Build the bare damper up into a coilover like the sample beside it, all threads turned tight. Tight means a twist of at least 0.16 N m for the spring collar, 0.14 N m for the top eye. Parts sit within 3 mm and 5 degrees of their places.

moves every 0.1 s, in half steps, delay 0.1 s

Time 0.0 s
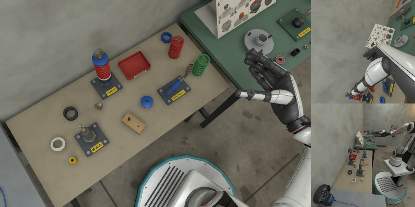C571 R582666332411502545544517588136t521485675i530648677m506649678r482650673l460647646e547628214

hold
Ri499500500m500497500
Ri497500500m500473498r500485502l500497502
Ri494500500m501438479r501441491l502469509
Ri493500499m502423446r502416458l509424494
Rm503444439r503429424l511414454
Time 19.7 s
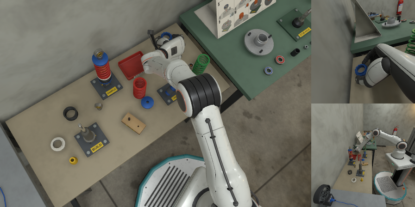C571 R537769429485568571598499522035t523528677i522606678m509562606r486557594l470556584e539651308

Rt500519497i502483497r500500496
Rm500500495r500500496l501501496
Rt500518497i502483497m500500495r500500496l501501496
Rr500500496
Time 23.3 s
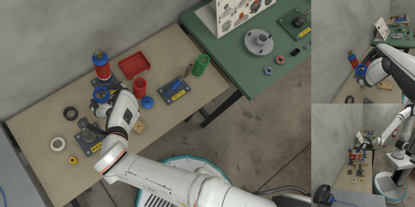C571 R469699323446568549567499575033t523530677i521604678m509564589r486561580l469560572e557593233

R443476422498484501500
R447484425498484501500
R457500438498486501500
R468518455500490500500
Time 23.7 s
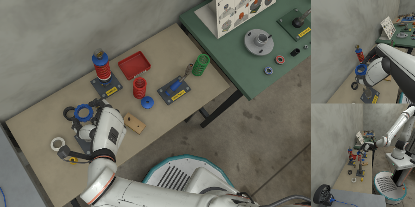C571 R457694306441568543558499581033t523530677i521604678m509564589r486561580l469560572e560592231

R482540477500494500500
R493558494
R500570500t500518497i502483497
R502574499499498503500
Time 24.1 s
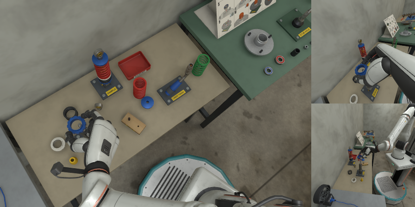C571 R452702299439569540555499584033t523530677i521604678m509564589r486561580l469560572e552593232

R504574498
R504574500
R503560501
R503542501
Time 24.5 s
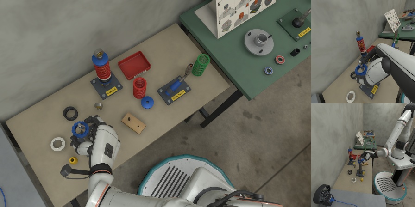C571 R452718299438568540554500584032t522530677i521604678m509564589r486561580l469560572e539597234

R502520499
hold
R503498501
hold
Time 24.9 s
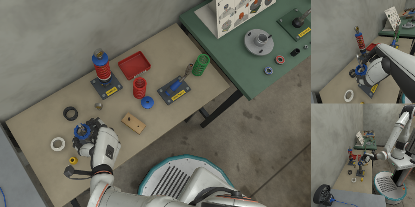C571 R452724299438568540554500584032t522530677i521604678m509564589r486561580l469560572e533599235

hold
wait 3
R503500503
hold
hold
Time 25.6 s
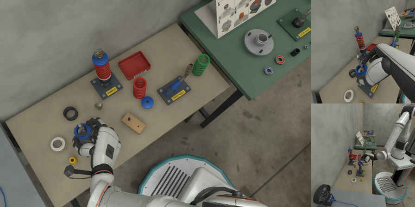C571 R452724300438568539554500584032t522530677i521604678m509564589r486561580l469560572e534599235

hold
R508506503
R513518505
R510534504
R503546501
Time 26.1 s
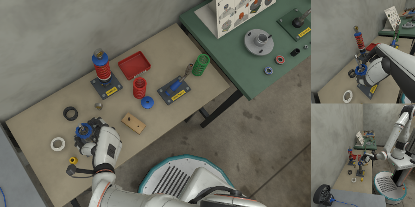C571 R453727300438568539554500584032t522530677i521604678m509564589r486561580l469560572e532599235

R502562499
R502568499
R502562499
R502544499
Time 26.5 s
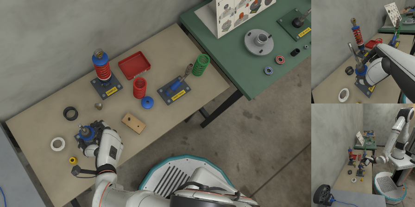C571 R454740300438568539554500584033t522530677i521604678m509564589r486561580l469560572e520606238

R503530501
R503520501
R504510500
R502504499
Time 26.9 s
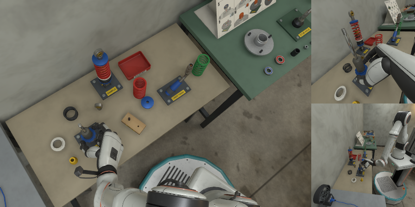C571 R454748300438568539554500584033t522530677i521604678m509564589r486561580l469560572e513611239

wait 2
Rt501509499i501491499
Rt499500500i500499500
Rt500499500i500501500
Rt500499500i500502500
Rt500498500i500502500
Rt500497500i500502500
Rt500496500i500503500
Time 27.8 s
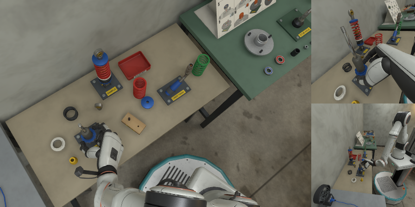C571 R454748300438568539554500584037t522527677i521607678m509564589r486561580l469560572e513611239

R503498501t500496500i500502500m500499504r500499502l500499502
Rt499498500m500498509r500500505l501496504
Rm500497511r500498505l500498506
R508502484m500499510r500497509l501497505
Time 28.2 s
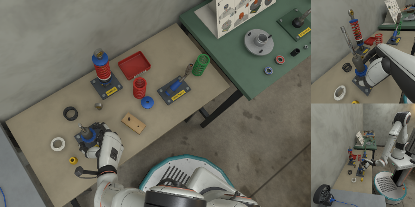C571 R454748300438568539554500584041t522523677i521609678m509562595r486560583l469557575e513611239

R518508451m500500507l501499507
R533508464m500501505r499501505l501499506
R542502523i500497500r500500503
R517500567i500498500r500500503
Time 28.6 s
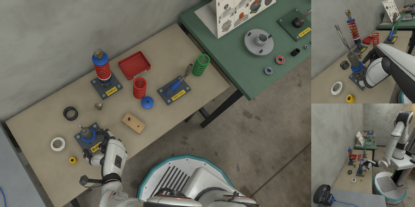C571 R458750295438568540554500584041t521523677i521610678m509562604r486558591l469555583e512611236

R465500571r500499502l501500501
R431498531t501503500
R434500478t504513500
R478498438t503510499
